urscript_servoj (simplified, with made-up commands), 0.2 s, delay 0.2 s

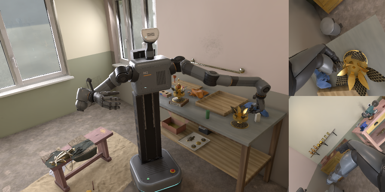R joints -22 51 36 111 -50 56 -154, 440 -343 456, 20 98 -6, 98 -20 -2, 96, tips 17 -10 123, 28 100 125, 6 105 125, -18 104 121. L joints 77 27 116 67 82 75 132, 427 630 132, -68 -21 -70, -54 -49 68, 0, tips 16 -40 123, 24 -54 124, 6 -52 125, -14 -43 56. Torso joints 661. Base. Camera 1520 -528 933, -87 28 -41, 33 94 -7
right: servoj([-0.3778, 0.8881, 0.6323, 1.9446, -0.8774, 0.9698, -2.6805])
right: rq_move(0)
right: set_thumb([0.017, -0.010, 0.123])
right: set_index([0.028, 0.100, 0.125])
right: set_middle([0.006, 0.105, 0.125])
right: set_ring([-0.018, 0.104, 0.121])
left: servoj([1.3371, 0.4787, 2.0260, 1.1687, 1.4338, 1.3106, 2.3039])
left: rq_move(255)
left: set_thumb([0.016, -0.040, 0.123])
left: set_index([0.024, -0.054, 0.124])
left: set_middle([0.006, -0.052, 0.125])
left: set_ring([-0.014, -0.043, 0.056])
set_torso([0.661])
set_base([0.000, 0.000, 0.0000])

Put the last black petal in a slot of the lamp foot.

right: set_thumb([0.017, -0.011, 0.122])
right: set_index([0.029, 0.104, 0.124])
right: set_ring([-0.018, 0.105, 0.121])
left: servoj([1.3240, 0.4831, 2.0366, 1.1560, 1.4393, 1.3083, 2.3061])
left: rq_move(254)
left: set_thumb([0.019, -0.063, 0.113])
left: set_index([0.023, -0.042, 0.119])
left: set_middle([0.006, -0.040, 0.118])
left: set_ring([-0.013, -0.043, 0.056])
set_base([0.000, 0.000, -0.0003])
